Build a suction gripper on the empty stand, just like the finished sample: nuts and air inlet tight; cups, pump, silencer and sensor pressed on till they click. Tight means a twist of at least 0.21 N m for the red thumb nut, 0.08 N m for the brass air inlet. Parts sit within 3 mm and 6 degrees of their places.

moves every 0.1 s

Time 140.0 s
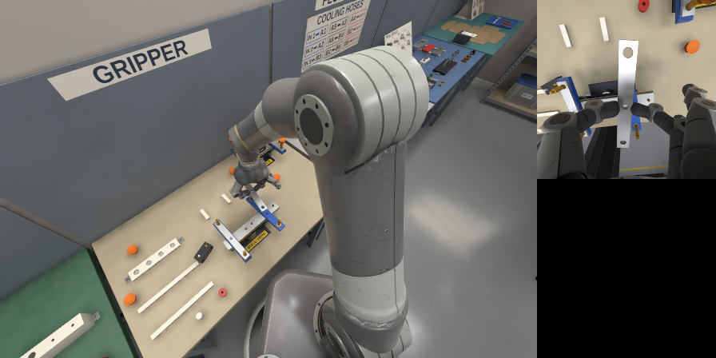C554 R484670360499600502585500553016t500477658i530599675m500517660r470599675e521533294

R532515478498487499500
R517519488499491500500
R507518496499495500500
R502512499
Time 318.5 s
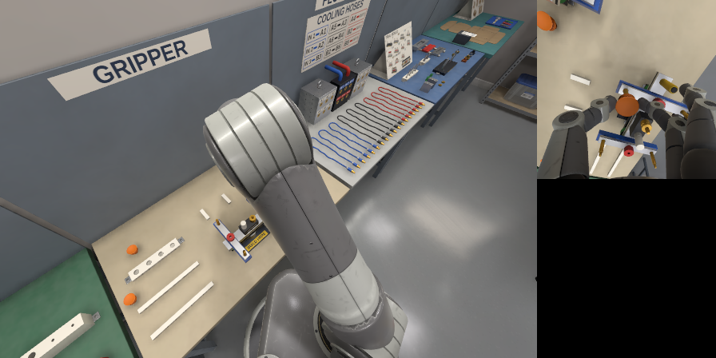C554 R481677366504600498589496455033t500471676i530595676m500528678r470596676e496544294

Rt500492500i500517490m500506500r500517490
Rt500496500i500516489r500514490
Ri500514489
R501496500i500511492r500508494
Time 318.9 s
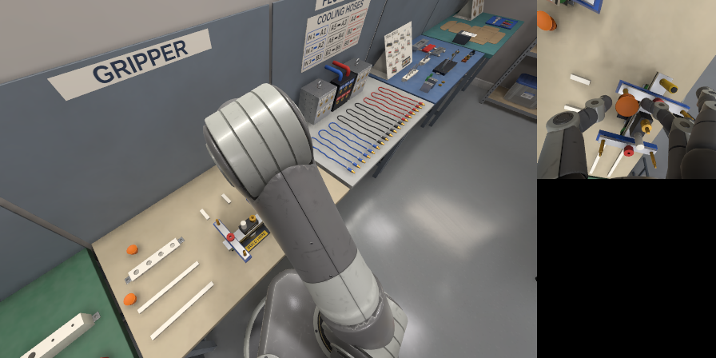C554 R481677366504600498589496455048t500463676i530617663m500535678r470611668e496544294

R501488500i500507495
R497478503501501499500r500507494
R490469508503503498500i500501499r500505496
R479470518504504498500r500505496
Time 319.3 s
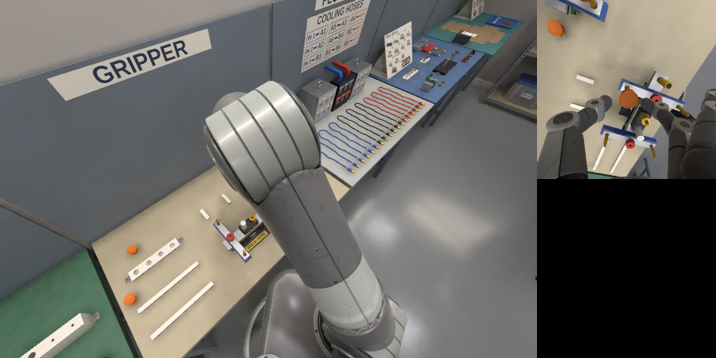C554 R479668368505600500588496453048t500463676i530624657m500535678r470617664e497541290

R467482528505505498500r500505496
R460495536506507497500r500505496
R458504540507507496500r500504496
R460510540508507496500
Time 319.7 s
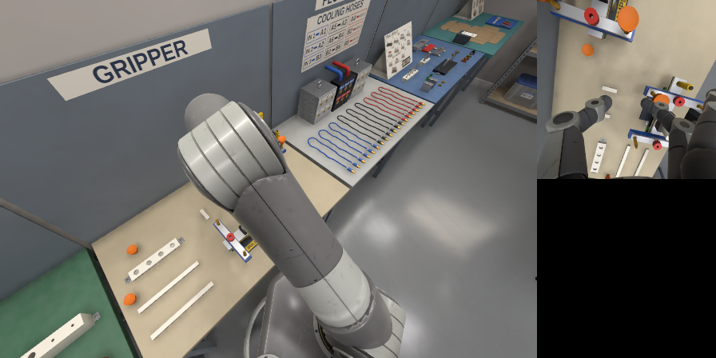C554 R463663382510599508583496445048t500463676i530625657m500535678r470622660e486550294

R464517540508507496500r500504496
R469525540508507497500r500503497
R475533540509507497500
R484540537508507496500
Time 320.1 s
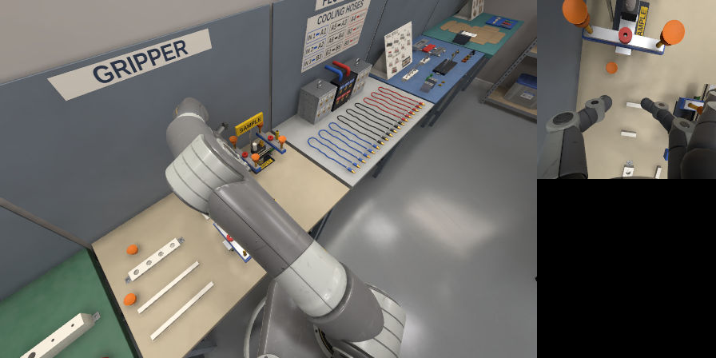C554 R450673400518597517576497435048t500463676i530625657m500535678r470620661e474571303

R492546532508506496500r500503497
R499549528507505497500
R505548522506505498500r500503497
R508541516505504498500r500503497
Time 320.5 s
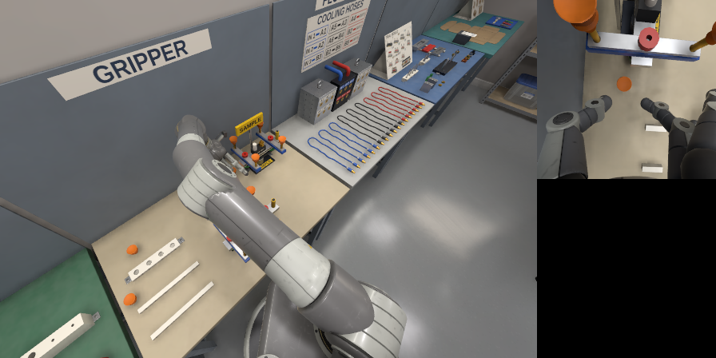C554 R448691411525594523571498429048t500463676i530625657m500535678r470619662e469594312

R508531510r500503497
R505518506502500500500r500506494
Rr500507494
R501501500
